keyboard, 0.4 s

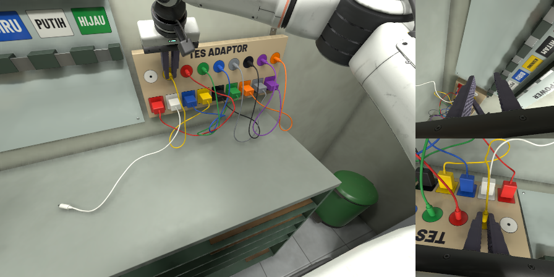R -114 224 532, -19 84 51, -94 0 -35, 11. L -491 249 169, 14 12 98, -56 -81 18, 40. Base. Head -22 43. Camera 496, 0 68 73, 100 0 0

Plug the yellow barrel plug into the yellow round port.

R> a3 w9 x11
